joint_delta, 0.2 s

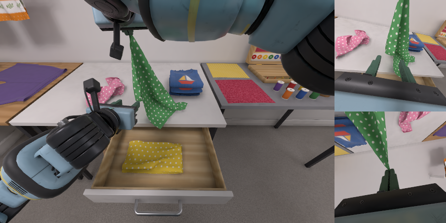R joints 150 -4 -92 67 57 -70 -109, 678 116 1125, 88 15 -45, -17 99 -1, 2. L joints 81 30 -47 135 5 -92 52, 559 128 939, 93 -11 -35, -13 -99 -1, 50. Torso joints 293. Base. Head 0 42. Camera 232 0 1200, 74 0 -67, 0 -100 0

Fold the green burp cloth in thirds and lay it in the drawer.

R499500500501500501500499 L443447562499467495424500 B500500500
